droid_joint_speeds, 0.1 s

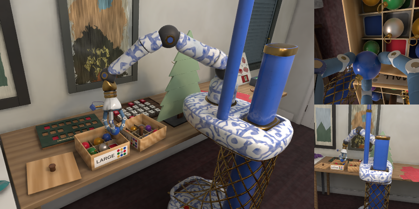R joints -64 59 -10 74 35 60 73, 272 506 137, -36 10 -93, 74 -57 -35, 41, tips 0 -28 146, 25 15 147, -25 15 146. Torso joints 594. Base. Camera -538 944 707, 69 -59 -43, -63 -78 6

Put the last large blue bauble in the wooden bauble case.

[-0.14, 0.21, 0.04, -0.39, -0.04, -0.03, 0.13, 0.81, 0.000, 0.000, 0.000, 0.000, 0.000, 0.000, 0.000, 0.000, 0.000, 0.000, 0.000, 0.000, 0.00]
